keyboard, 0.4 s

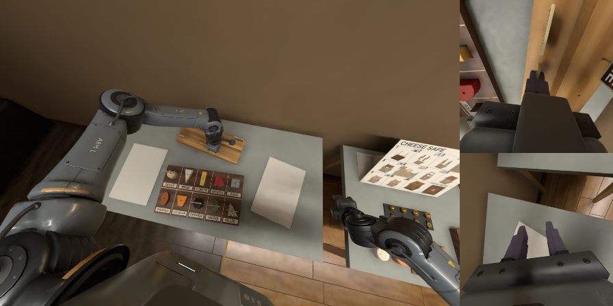R 439 651 37, 34 86 39, 21 34 -92, 36. L -73 800 332, 0 100 0, 38 0 92, 3. Base. Head 22 69. Camera 865, 0 93 36, 100 0 0

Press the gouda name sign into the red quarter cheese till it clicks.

L> d2 r34 s21 q1 x3
